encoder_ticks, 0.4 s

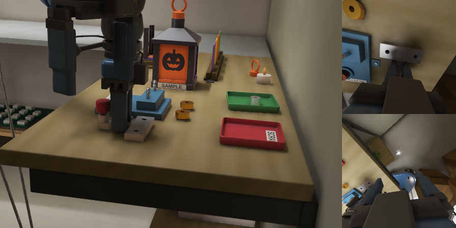R joints -16 26 81 0 -107 16, 570 -79 157, 0 0 -100, 0 -100 0, 94. L joints -14 3 88 0 -91 39, 443 122 16, 0 0 -100, 42 -91 0, 19. Torso joints 747. Camera 933 -463 280, -52 80 -31, 83 56 5
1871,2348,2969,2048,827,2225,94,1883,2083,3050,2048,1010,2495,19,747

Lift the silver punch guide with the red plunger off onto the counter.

1871,2348,2968,2048,827,2225,94,1884,2083,3043,2048,1017,2494,36,747
